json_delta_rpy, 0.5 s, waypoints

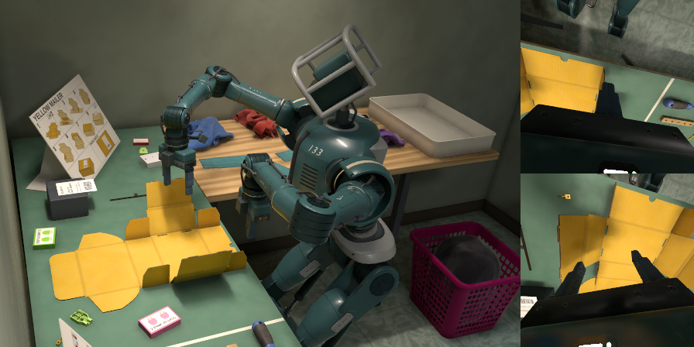R 476 -80 163, -3 10 -99, -55 83 10, 84. L 308 135 127, 1 1 -100, -14 99 1, 0. Base. Camera 691 1325 991, -28 -83 -48, -96 27 9

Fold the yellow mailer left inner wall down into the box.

{"right": {"position": {"x": -7.7, "y": 34.0, "z": -16.7}, "rotation": {"roll": -5.3, "pitch": -2.0, "yaw": 20.0}}, "left": {"position": {"x": -21.3, "y": -12.8, "z": -73.2}, "rotation": {"roll": -0.4, "pitch": 0.2, "yaw": 0.0}}, "base": {"forward": -0.1, "left": 0.0, "turn_left": 0.0}}
